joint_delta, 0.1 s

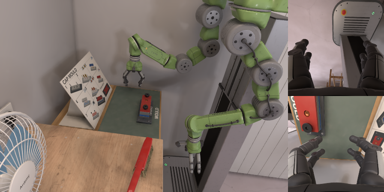R joints -5 -15 52 81 107 163 111, 449 -162 941, -1 0 -100, 100 2 -1, 64, tips 19 -40 147, 18 40 147, -18 38 147, -18 -38 147. L joints -8 -49 10 105 154 91 -109, 99 190 695, -17 0 -98, 0 -100 0, 126, tips 18 74 147, 18 -74 147, -18 -74 147, -18 74 147. Torso joints 775. Base. Camera 438 908 1520, -5 -85 -53, -100 0 10

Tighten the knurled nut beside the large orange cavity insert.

R499505489508504494506499t500501500i500499500m500500500r500500500 L501500500500500500499500 B500500500
